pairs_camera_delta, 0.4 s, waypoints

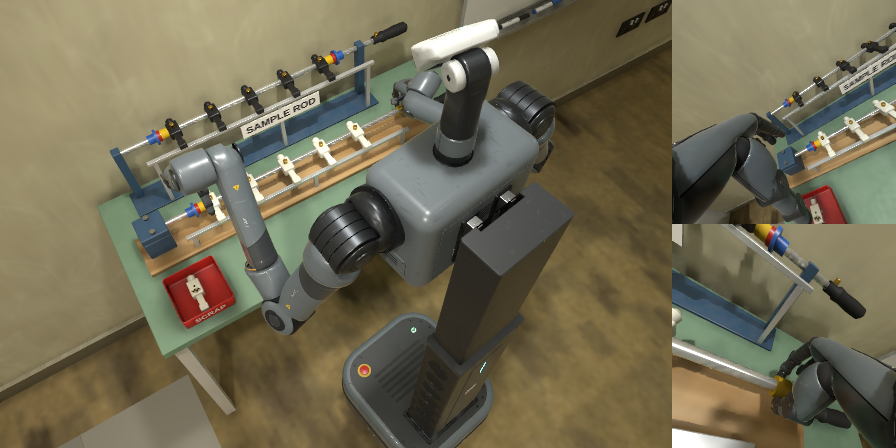R 206 -360 1753, 4 53 85, -28 -81 52, 11, tips 16 27 123, 25 66 125, 6 45 63, -14 43 57. L -313 -70 1262, 4 53 85, 63 65 -43, 96, tips 17 13 122, 29 -106 123, 6 -107 125, -18 -107 121. Base. Camera 1390, -4 -53 -85

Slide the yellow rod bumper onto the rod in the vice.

R: position x=+0 y=+0 z=+0 rotation rx=-0.1 ry=-0.1 rz=+0.0 grip=+8 thumb thumb_x=+0 thumb_y=-6 thumb_z=+0 index index_x=+0 index_y=+6 index_z=+0 middle middle_x=+0 middle_y=-1 middle_z=+4 ring ring_x=+0 ring_y=-1 ring_z=+4 | L: position x=+0 y=+0 z=+0 | base forward=+0 left=+0 turn_left=+0.0
